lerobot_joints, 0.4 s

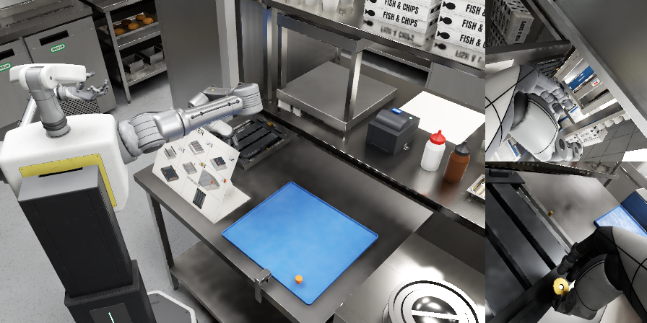R joints 43 81 -64 95 -111 100 -25, 431 -543 930, 0 0 -100, -63 -78 0, 29, tips 15 29 135, 26 75 136, 7 73 136, -11 44 71. L joints 47 17 -14 80 111 -69 119, 700 -57 1210, -7 -78 63, 2 63 78, 50, tips 13 -17 134, 26 -84 135, 7 -84 135, -11 -44 71. Torso joints 823. Base. Camera -1048 -313 2113, 75 -15 -65, -23 -97 -5
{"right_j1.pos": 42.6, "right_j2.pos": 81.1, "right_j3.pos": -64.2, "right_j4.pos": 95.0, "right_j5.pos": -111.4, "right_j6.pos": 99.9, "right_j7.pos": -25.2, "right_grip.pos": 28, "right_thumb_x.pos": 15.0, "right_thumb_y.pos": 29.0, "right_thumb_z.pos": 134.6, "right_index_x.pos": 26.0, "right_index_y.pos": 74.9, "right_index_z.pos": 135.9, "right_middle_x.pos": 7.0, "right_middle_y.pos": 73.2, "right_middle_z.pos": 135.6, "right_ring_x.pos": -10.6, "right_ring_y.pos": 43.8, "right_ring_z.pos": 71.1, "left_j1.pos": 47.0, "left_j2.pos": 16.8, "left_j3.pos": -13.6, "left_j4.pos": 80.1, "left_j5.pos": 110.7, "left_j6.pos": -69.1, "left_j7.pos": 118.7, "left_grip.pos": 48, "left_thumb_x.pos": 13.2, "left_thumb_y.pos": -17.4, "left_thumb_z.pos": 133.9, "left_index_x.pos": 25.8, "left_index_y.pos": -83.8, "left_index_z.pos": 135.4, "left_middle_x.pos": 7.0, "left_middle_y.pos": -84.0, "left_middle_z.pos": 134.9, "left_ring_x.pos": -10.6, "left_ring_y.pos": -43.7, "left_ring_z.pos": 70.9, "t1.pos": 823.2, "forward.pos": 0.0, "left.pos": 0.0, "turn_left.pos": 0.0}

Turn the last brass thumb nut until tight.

{"right_j1.pos": 42.2, "right_j2.pos": 80.2, "right_j3.pos": -64.2, "right_j4.pos": 93.3, "right_j5.pos": -111.2, "right_j6.pos": 99.7, "right_j7.pos": -24.1, "right_grip.pos": 6, "right_thumb_x.pos": 16.3, "right_thumb_y.pos": 35.8, "right_thumb_z.pos": 134.3, "right_index_x.pos": 25.2, "right_index_y.pos": 67.8, "right_index_z.pos": 135.8, "right_middle_x.pos": 7.0, "right_middle_y.pos": 65.7, "right_middle_z.pos": 135.5, "right_ring_x.pos": -10.6, "right_ring_y.pos": 44.0, "right_ring_z.pos": 70.8, "left_j1.pos": 47.1, "left_j2.pos": 16.7, "left_j3.pos": -13.6, "left_j4.pos": 79.9, "left_j5.pos": 110.7, "left_j6.pos": -69.1, "left_j7.pos": 118.6, "left_grip.pos": 48, "left_thumb_x.pos": 12.7, "left_thumb_y.pos": -17.7, "left_thumb_z.pos": 133.6, "left_index_x.pos": 25.8, "left_index_y.pos": -84.6, "left_index_z.pos": 135.4, "left_middle_x.pos": 6.9, "left_middle_y.pos": -84.8, "left_middle_z.pos": 134.8, "left_ring_x.pos": -10.6, "left_ring_y.pos": -43.9, "left_ring_z.pos": 70.6, "t1.pos": 823.2, "forward.pos": 0.0, "left.pos": 0.0, "turn_left.pos": 0.0}
